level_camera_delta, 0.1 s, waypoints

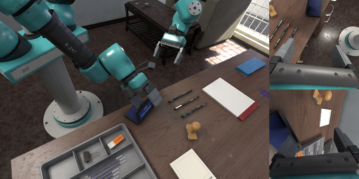R 62 431 309, 61 63 -48, 50 -77 -39, 94. L 158 413 541, -36 70 -62, -77 15 62, 94. Camera 551, 3 76 65, 100 -4 0

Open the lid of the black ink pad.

R528502478502500502500 L504497507501500500500
